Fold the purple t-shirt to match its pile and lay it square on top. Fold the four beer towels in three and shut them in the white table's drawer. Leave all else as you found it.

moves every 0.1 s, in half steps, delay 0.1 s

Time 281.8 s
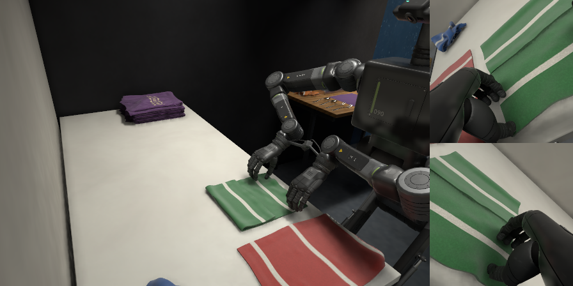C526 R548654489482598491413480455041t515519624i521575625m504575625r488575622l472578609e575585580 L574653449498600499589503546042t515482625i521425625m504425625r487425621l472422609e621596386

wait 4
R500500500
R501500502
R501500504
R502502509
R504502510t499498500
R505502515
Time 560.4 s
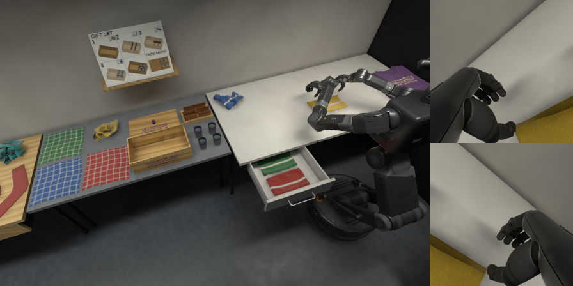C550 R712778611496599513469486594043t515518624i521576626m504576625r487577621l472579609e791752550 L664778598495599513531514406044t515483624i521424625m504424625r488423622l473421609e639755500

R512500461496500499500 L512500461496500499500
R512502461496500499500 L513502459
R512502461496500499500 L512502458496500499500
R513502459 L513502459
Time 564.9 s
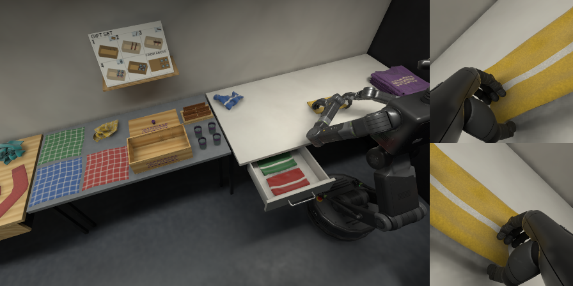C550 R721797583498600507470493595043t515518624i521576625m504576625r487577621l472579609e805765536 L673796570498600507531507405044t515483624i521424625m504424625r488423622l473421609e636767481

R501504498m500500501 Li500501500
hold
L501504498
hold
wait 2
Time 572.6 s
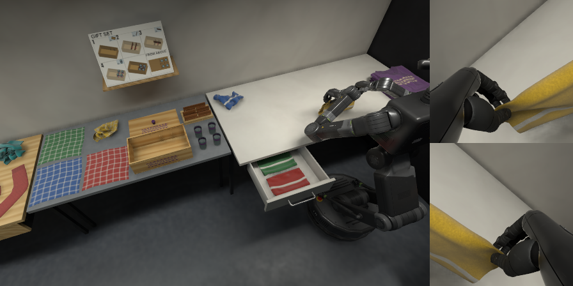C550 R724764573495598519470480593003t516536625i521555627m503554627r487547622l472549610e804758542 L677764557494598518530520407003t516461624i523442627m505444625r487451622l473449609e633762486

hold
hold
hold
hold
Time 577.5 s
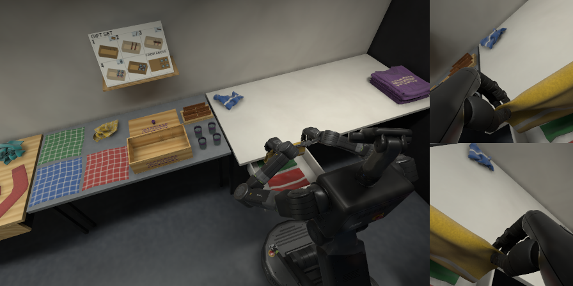C550 R613764472494598520470480593003t516535625i522554627m503554627r487547622l472549610e695759441 L567765457494598519530519407003t516461624i523442627m505444625r487451622l473449609e523762385

hold
hold
hold
hold
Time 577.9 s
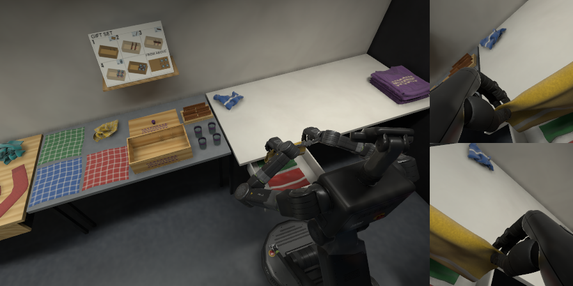C550 R614765472494598519470480593003t516535625i522554627m503554627r487547622l472549610e695759441 L567765457494598518530520407003t516461624i523442627m505444625r487451622l473449609e523762385

hold
hold
hold
hold
R501502498 L501502498
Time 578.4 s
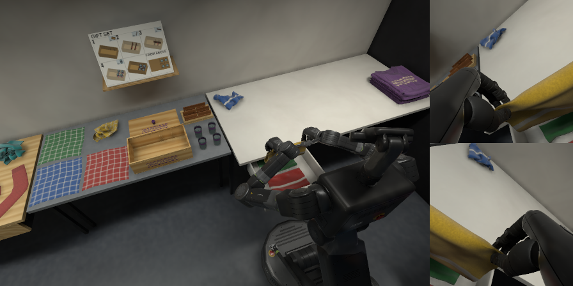C550 R614765472494598519470480593003t516535625i522554627m503554627r487547622l472549610e695759441 L567765457494598518530520407003t516461624i523442627m505444625r487451622l473449609e523762385

R501506498 L501506498
R500510500 L500510500
R500514500 L500512500502500501500
R500518500502500501500 L500518500
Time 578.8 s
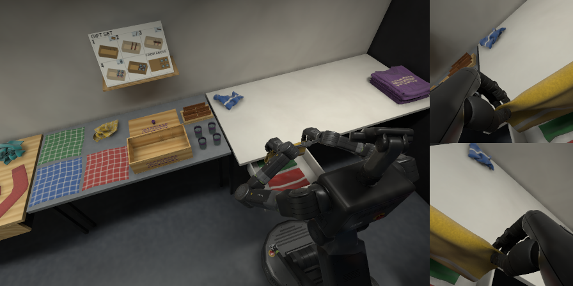C550 R614766472494598519470480593003t516535625i522554627m503554627r487547622l472549610e695759441 L567766457494598518530519406003t516461624i523442627m505444625r487451622l473449609e523763384

R500522500 L500522500503500500500
R499526502502500501500 L499526502
R500532503 L499530502503498500500
R500534503502500501500 L499532502
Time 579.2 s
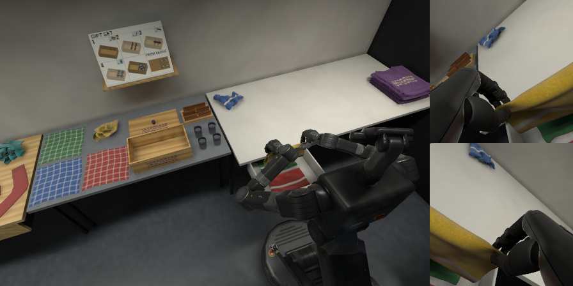C550 R614771472494598520470479593003t516535625i522554627m503554627r487547622l472549610e697761438 L567771457493598520530521407003t516461624i523442627m505444625r487451622l473449609e523765381

R500532503 L500534503502500501500
R500530503502500501500 L500532503
R499532504 L499532502503500500500
R497532503502500501500 L497530503
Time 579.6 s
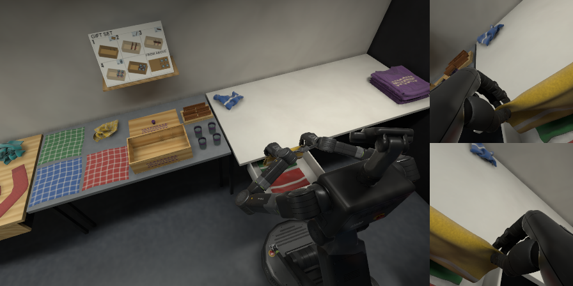C550 R614778473493597521470478593003t516536625i522554627m503554627r487547622l472549610e699763435 L567778458493598520530522407003t516461624i523442627m505444625r487451622l473449609e523767377

R497532503503500500500 L497532503
R499532504e509504492 L498532506502500501500
R498532506502500501500 L498532506
R498530506502500501500 L498532506503500500500e496502489
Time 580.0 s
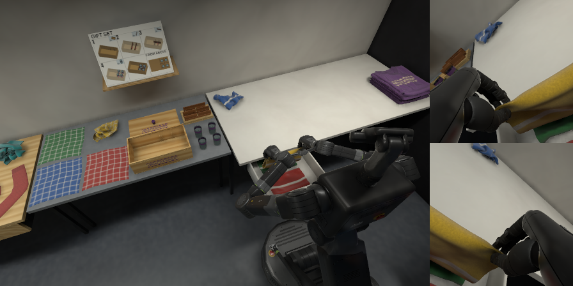C550 R613785474493597522470477592003t516536625i522554627m503554627r487547622l472549610e701765433 L567785459493597522530523407003t516461624i523442627m505444625r487451622l473449609e523769374

R498530509 L496530507503500500500
R495528512502500501500 L495528512
R493528518 L496526517502500501500
R493526521503500500500 L495526522
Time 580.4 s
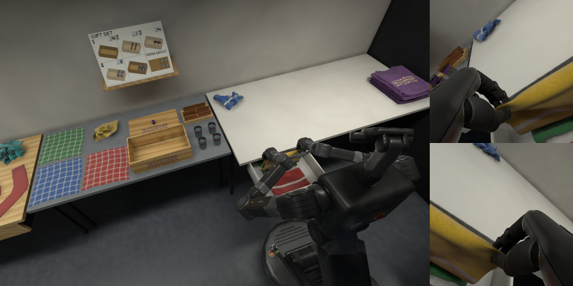C550 R613792476492597523470476592003t516536625i522554627m503554627r487547622l472549610e701766431 L566792461492597523530524408003t516461624i523442627m505444625r487451622l473449609e523770372

R493526521503500500500 L493526521503500500500
R497524510 L497524510
R501522498 L500522497
R506518484499500502500 L504520483500500500500
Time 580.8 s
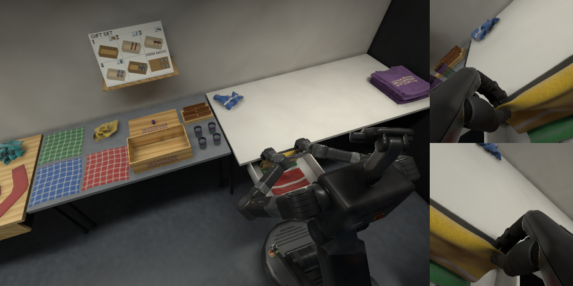C550 R611798480492597524470475592003t516536625i522554627m503554627r487547622l472549610e700767430 L565798465492597524530525408003t516461624i523442627m505444625r487451622l473449609e524770372

R509518474497500500500 L507518472497500500500
R509516471496500499500e510502490 L510516469496500499500
R510516469494500498500 L509516471496500499500
R509514471494500498500 L507514472494500498500
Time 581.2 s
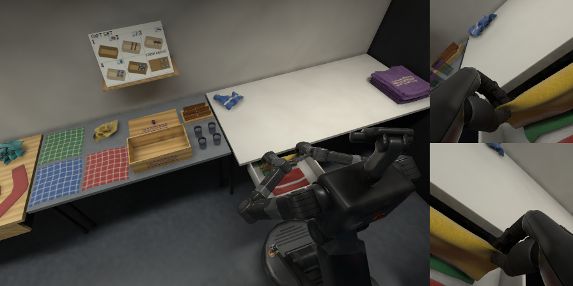C550 R613802476492597522470476592003t516536625i522554627m503554627r487547622l472549610e702769427 L566802461493597522530524408003t516461624i523442627m505444625r487451622l473449609e524772368

R509514471494500498500 L509514471494500498500
R509514474494500498500 L510514472494500498500e496502489
R509516474494500498500 L509518474493500499500
R508520475494500498500 L508520475493500499500
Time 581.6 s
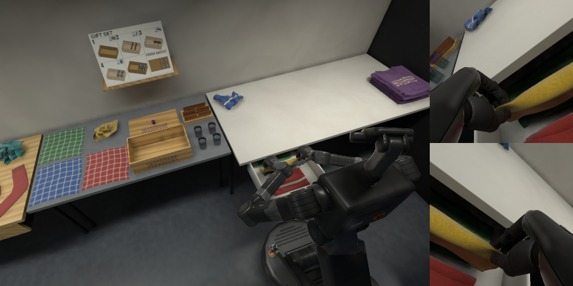C550 R615805470494598518470481593003t516535625i522554627m503554627r487547622l472549610e704769425 L568805455494598519530520407003t516461624i523442627m505444625r487451622l473449609e524773365

R506522477494500498500 L506520477494500498500
R508522478494500498500 L506522477494500498500
R508524478494500498500 L508524478494500498500
R507526479493500499500 L507526479494500498500i497522490
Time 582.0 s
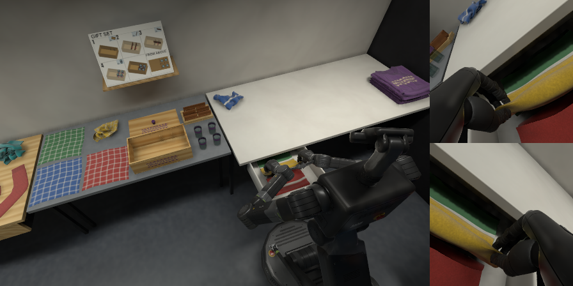C550 R616810465495599515469485594003t516535625i522554627m503553627r487547622l472549610e705771423 L570810450495599514531515406003t516461624i523443627m505444625r487451622l473449609e525774363

R504528483493500499500 L506526484494500498500
R504528485494500498500e503500497 L504528485493500499500
R504528485494500498500 L503528487493500499500
R503524490494500498500 L502526488494500498500
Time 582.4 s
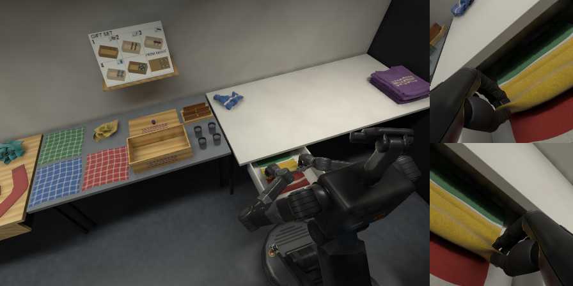C550 R618816461496599510469489595003t516535625i522554627m503553627r487547622l472549610e706772420 L571816446496599510531510405003t515461624i522443626m505444625r487451622l473449609e526775360

R502524491494500498500 L502524491
R501520493496500499500 L502520494496500499500
R501516496496500499500 L502518494496500499500
R501512498 L503512497
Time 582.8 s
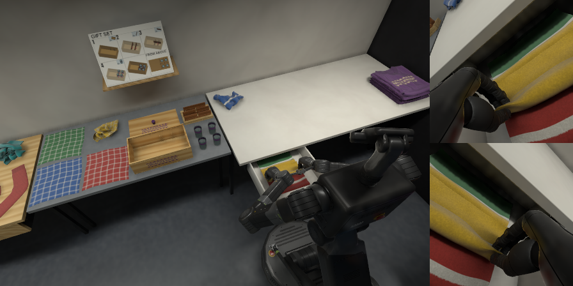C550 R618821459498600506469493595003t516535625i521553627m503553627r487547622l472549610e706772419 L572821444498600506531507405003t515461624i522443626m505444625r487451622l473449609e526776359

R501508498 L501508498498500499500
R501504498 L500504500
hold
hold
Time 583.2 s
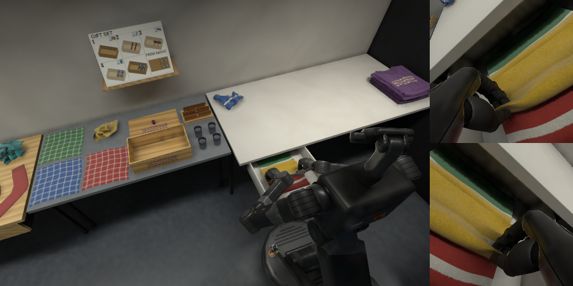C550 R618823458498600505469494595003t516535625i521553627m503553627r487547622l472549610e706773419 L572823443498600505531505405003t515461624i522443626m505444625r487451622l473449609e527776358

hold
hold
R499500502
L499500502
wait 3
R497498503 L499498504
R498498506 L498498506
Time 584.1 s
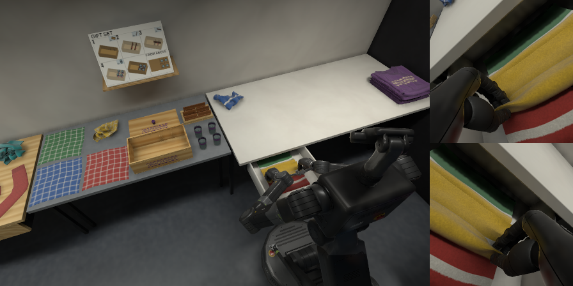C550 R618823459498600505469494595003t516535625i521553627m503553627r487547622l472549610e706773419 L572823443498600505531505405003t515461624i522443626m505444625r487451622l473449609e527776358

R498498509 L496498507502500501500
R497498510503500500500 L497498510504500501500
R494498513504500501500 L497498513504502501500e496496507
R494498513504500501500 L496498515504502501500e495496509
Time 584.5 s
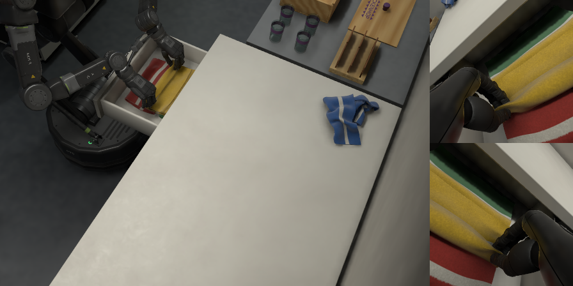C560 R454893523506600497589493455003t516535625i521553627m503553627r487547622l472549610e364843490 L476893567507600497411507545002t515461624i522443626m505444625r487451622l473449609e446846659

R515498493498500496500 L515498493497500494500e508498497
R515498493497500494500 L515498493497498494500
R515498493497500494500 L515496493497500494500
R515498493497500494500 L515496493497500494500
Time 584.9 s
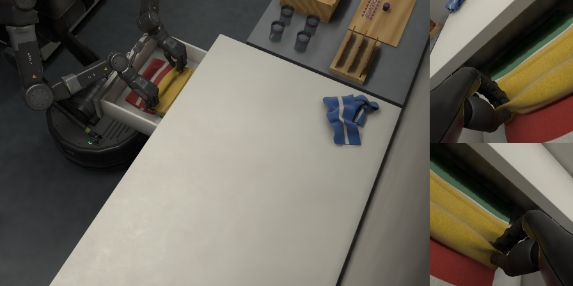C560 R457893521510599495589489455003t516535625i522553627m503553627r487547622l472549610e365843490 L479893565510599495411511545002t515461624i522443626m505444625r487451622l473449609e448846658

R513498493 L513498493498500496500
R511498493498500496500 L512500495498500496500
R508498495 L510500497
R506498497 L506498497498500498500
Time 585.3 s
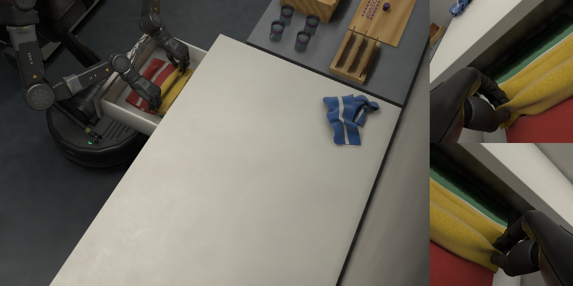C560 R460893520513599493589486456003t516535625i522554627m503553627r487547622l472549610e366843490 L482893564513599494412515545002t515461624i522443626m505444625r487451622l473449609e448846657

R502498498500500498500
hold
R500500500 L500500500
hold
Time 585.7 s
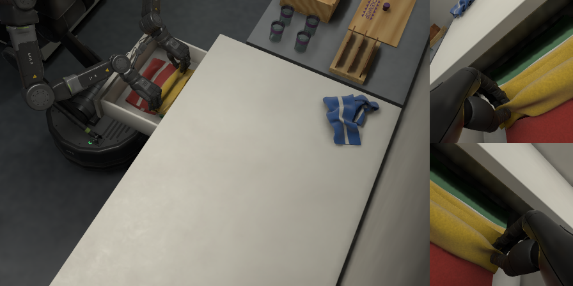C560 R461893520514599493588485456003t516535625i522554627m503553627r487547622l472549610e365843490 L483893563514599493412515545002t515461624i522443626m505444625r487451622l473449609e448846657

R500500500
hold
R498500500 L498498502
R496498502 L496498502
R492498505500500502500 L492498505
R490498505 L490498505
R487498507500500502500 L487498507502500502500
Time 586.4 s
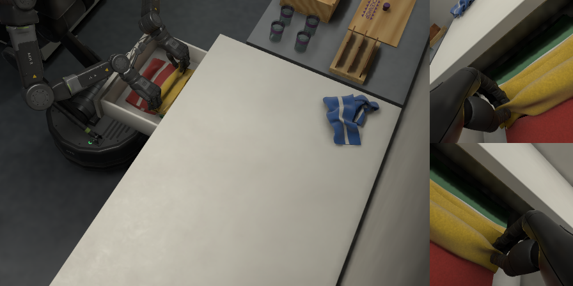C560 R460893520513599493588485456003t516535625i522554627m503553627r487547622l472549610e365843490 L482893564514599493412515545002t515461624i522443626m505444625r487451622l473449609e448846658

R485496507502500504500 L485498507502500504500
R483498510 L483498508502500504500
R485498509502502504500e498496496 L485498509502500504500
R483500510503502506500 L483500510503500506500
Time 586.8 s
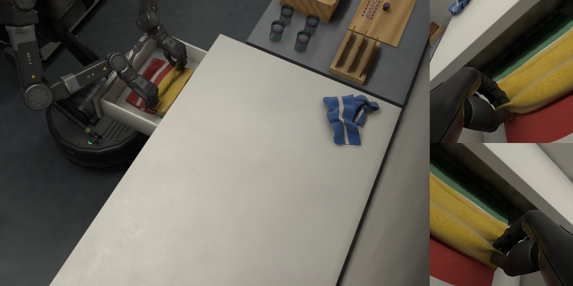C560 R457893522511599494589487456003t516535625i522554627m503553627r487547622l472549610e364843490 L479893565512599494411513545002t515461624i522443626m505444625r487451622l473449609e447846659

R485500509503500506500 L483502510505500506500
R483502510503498508500 L485502509505500506500
R483502508503500508500 L485502507503500508500
R485502507503500506500 L487502507503500506500
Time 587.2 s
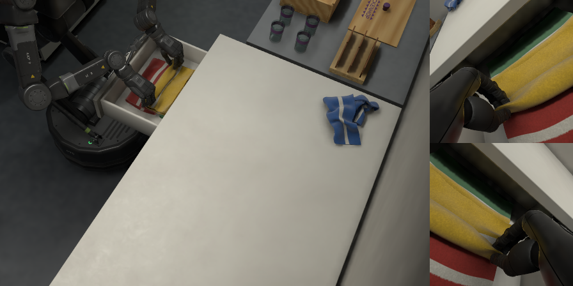C560 R453893524507600496589492455003t516535625i522553627m503553627r487547622l472549610e363843490 L475893567508600497411509545002t515461624i522443626m505444625r487451622l473449609e446846660

R489504507503500506500 L489504507503500506500
R490504505502500504500 L490504505502500504500
R494502503502500504500 L492502503502500504500
R496500500
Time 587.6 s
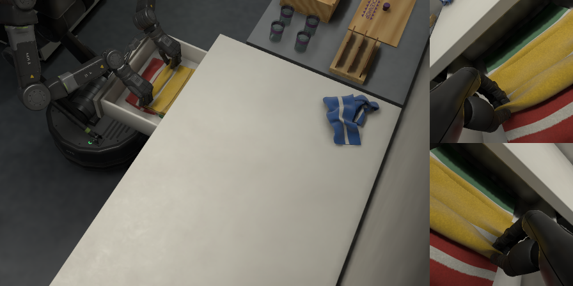C560 R450894525504600498589496455003t516535625i522553627m503553627r487547622l472549610e362843490 L472894569504600498411505545003t515461624i522443626m505444625r487451622l473449609e445846660

L498500500
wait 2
L500498502
R498498502t502532486i498482492m501492495r500504501l499503500 Lt503472487i498517493m500506497r500497500l499497501
R496498502t500511495i499499498m501505498r499514502l498513501 L498498502t501493496i499502497m499495499r500489500l496488501
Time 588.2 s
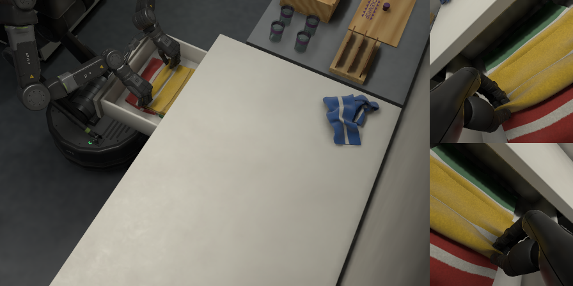C560 R450894525503600498589497455003t516535625i521553627m503553627r487547622l472549610e362843490 L472894569503600499411504545003t515461624i522443626m505444625r487450622l473449609e445846660

R496498502t499491499i500515499m501514499r500522501l499520501 L496496502t500514500i500488499m499485500r500479500l499479500
R496496502t499485500i500517500m501517500r500521499l501521500 L496496502t500519500i500485499m500484500l500483500
R496496502t499482500i500518498m501516499r501514499l502512499 L496496502t500520501i500485500m500486501r500490499
R496496502t499489500i500510499m500509500r501507499l502507499 L496496502t500510500i500493500m500495500r500494500l501494499
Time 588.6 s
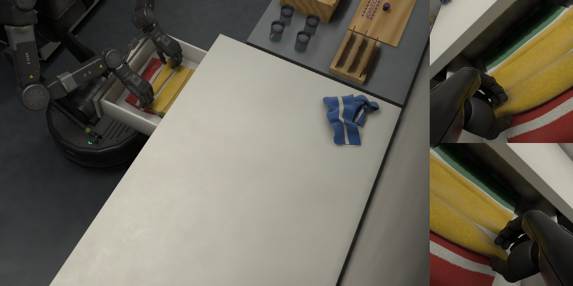C560 R449894526503600498589497455028t515526624i521569626m504568626r487569622l471570610e362843490 L471894569503600499411503545030t515475624i521430625m504429625r487431622l472429610e445846661

Rt500497500i500503499m500503500l501504499 L496496502t500502500r500496500
R498496502t500501500i500499500 Li500501500m500501500
Rm500499500 L498498502
Ri500499500
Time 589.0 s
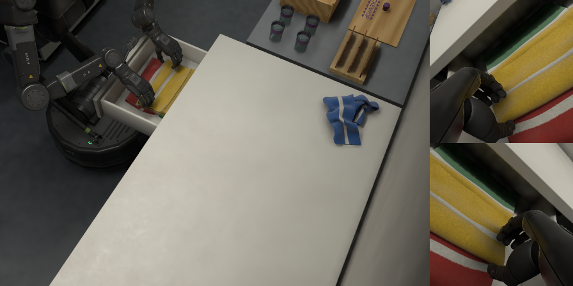C560 R448893526503600498589497455039t515520624i521574625m504574625r488574622l473575609e361843490 L470893570503600499411503545039t515480624i521426625m504427625r487426622l472424609e445846661

hold
hold
R498492500 L500492500498498500500
R496486500502500500500 L496484500
R494476503 L494476501500500502500e510494499
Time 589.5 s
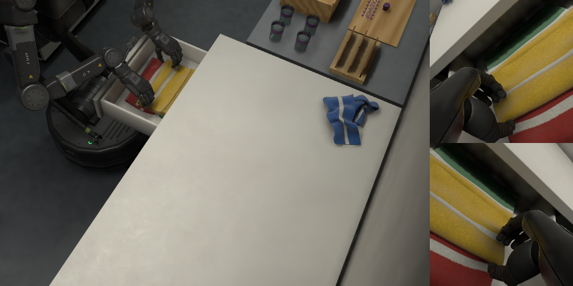C560 R448892526503600498589497455038t515520624i521573625m504573625r488574622l473576609e361843490 L470892570503600498410504544038t515480624i521427625m504427625r487426622l472424609e444846661

R494470503 L494470503
R498460502502500502500 L498460500502500502500
R500454500 L500456500502500504500
R502450498500500504500 L504450498
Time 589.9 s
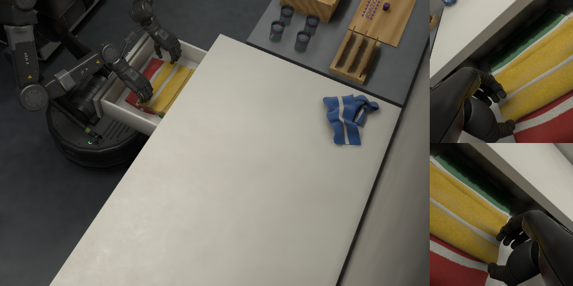C560 R447885527502600500589498455038t515520624i521573625m504573625r488574622l473576609e361842489 L469885570502600499410502544038t515480624i521427625m504427625r487426622l472424609e446845661

R504450498e521490488 L506450497
R508450497e523490488 L508450497500500502500
R510452495e521490490 L510450495
R512452495e523492492 L510452495
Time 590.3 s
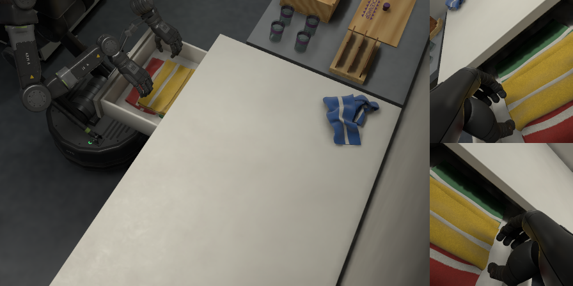C560 R448875526501600500589499455038t515520624i521573625m504573625r488574622l473576609e365840486 L470875570500600499411501545038t515480624i521427625m504427625r487426622l472424609e449844659

R514454495e526490494 L513454493
R517454492 L517454492
R519454490 L519456490
R519462490 L519462490
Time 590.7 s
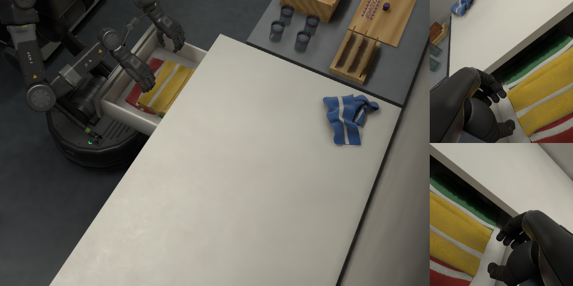C560 R451866524501600500589499455038t515520624i521573625m504573625r488574622l473576609e370838485 L473865568500600499410501544038t515480624i521427625m504427625r487426622l472424609e454843655

R517468490 L517468490
R513476493 L515476493
R510484495 L510484495
R506490497 L504490500
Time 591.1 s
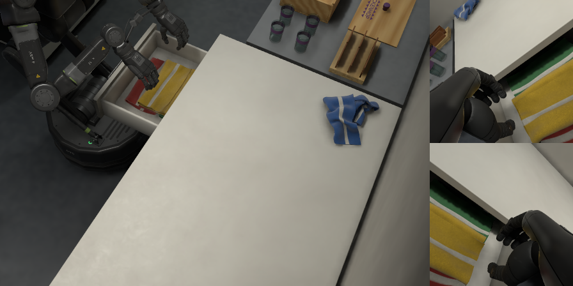C560 R454860523501600500589499455038t515520624i521573625m504573625r488574622l473576609e375836484 L477860566500600499411500545038t515480624i521427625m504427625r487426622l472424609e457841652

hold
L500498500
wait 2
B500498500
B500491500
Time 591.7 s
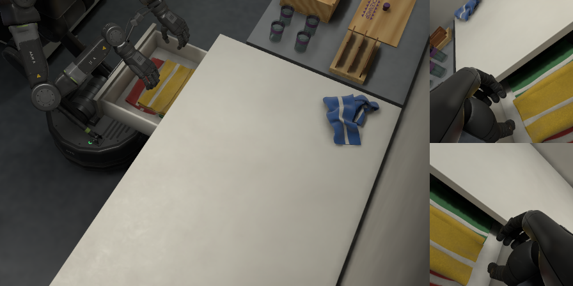C560 R455859522501600500589499455038t515520624i521573625m504573625r488574622l473576609e375836484 L477859566500600499410500545038t515480624i521427625m504427625r487426622l472424609e458841651

R498500498502500500500 B501482500
R495500494 B501473500
B501464500
B501456500
